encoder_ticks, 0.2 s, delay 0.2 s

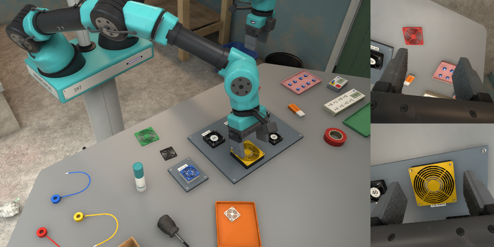R joints -19 69 50 -35 53 -136, 873 -25 917, 34 -4 -94, -15 -99 -1, 80. L joints -4 32 95 -22 56 20, 644 294 1005, 1 -4 -100, -5 100 -4, 64. Camera 1152 -558 1562, -50 50 -70, 71 71 0
1832,2837,2621,1651,2647,497,80,2003,2413,3129,1801,2682,2273,64

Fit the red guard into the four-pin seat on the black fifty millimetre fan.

1828,2685,2838,1633,2610,632,80,2004,2527,3054,1835,2737,2345,64
